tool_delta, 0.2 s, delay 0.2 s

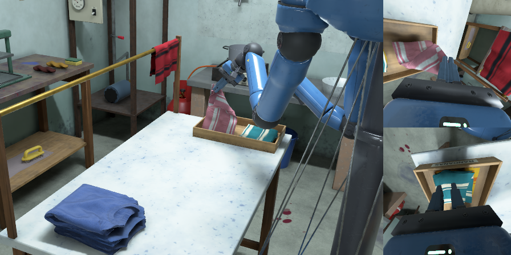R 384 665 1669, -10 98 16, -33 12 -94, 22. L 131 544 1702, -57 78 26, -72 -62 31, 2. Base. Camera 759, 2 39 92, 100 -5 0

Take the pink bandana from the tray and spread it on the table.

R500500500 L509534467476494507498 B500500500
